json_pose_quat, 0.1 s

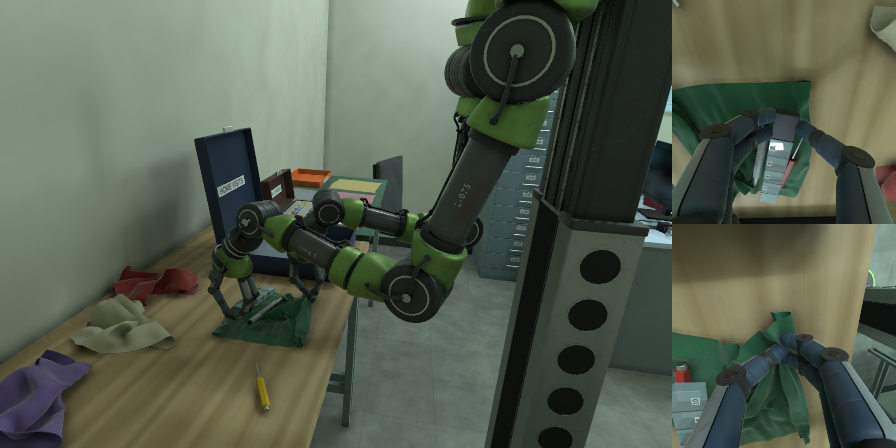R 438 -107 848, -14 1 -99, -99 -1 14, 0, tips 0 -4 146, 12 4 148, -12 4 147. L 572 59 870, 0 -1 -100, 99 -15 0, 22, tips 0 21 145, 12 -17 147, -12 -19 146. Base. Camera 219 847 1356, 15 -94 -31, -98 -18 5
{"right": {"position": [0.438, -0.107, 0.848], "rotation": [0.045, 0.707, -0.703, -0.054], "gripper": 0.000, "thumb": [0.000, -0.004, 0.146], "index": [0.012, 0.004, 0.148], "middle": [-0.012, 0.004, 0.147]}, "left": {"position": [0.572, 0.059, 0.870], "rotation": [0.004, 0.758, 0.652, -0.006], "gripper": 0.022, "thumb": [0.000, 0.021, 0.145], "index": [0.012, -0.017, 0.147], "middle": [-0.012, -0.019, 0.146]}, "base": [0.000, 0.000, 0.000]}

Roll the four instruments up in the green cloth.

{"right": {"thumb": [0.000, 0.026, 0.125], "index": [0.012, -0.021, 0.132], "middle": [-0.012, -0.020, 0.133]}, "left": {"rotation": [0.004, 0.758, 0.652, -0.007], "gripper": 0.007, "thumb": [0.000, -0.001, 0.136], "index": [0.012, 0.000, 0.140], "middle": [-0.012, -0.001, 0.140]}}
